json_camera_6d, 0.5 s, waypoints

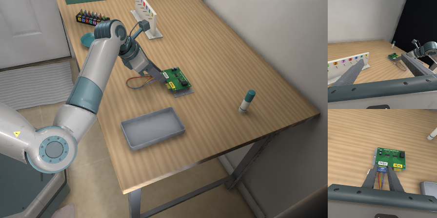R -16 -124 866, 51 32 80, 41 72 -55, 33. L -215 -460 898, 86 52 0, -25 41 -88, 128. Camera 621, 9 -63 -77
{"right": {"position": [-0.016, -0.124, 0.866], "rotation": [0.757, -0.611, -0.233, 0.414, 0.723, -0.553], "gripper": 0.033}, "left": {"position": [-0.215, -0.460, 0.898], "rotation": [0.454, -0.749, -0.483, -0.249, 0.414, -0.875], "gripper": 0.128}}

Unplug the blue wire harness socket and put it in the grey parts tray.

{"right": {"position": [-0.035, -0.118, 0.859], "rotation": [0.762, -0.606, -0.228, 0.413, 0.726, -0.550], "gripper": 0.000}, "left": {"position": [-0.217, -0.461, 0.897], "rotation": [0.452, -0.748, -0.486, -0.250, 0.416, -0.874], "gripper": 0.128}}
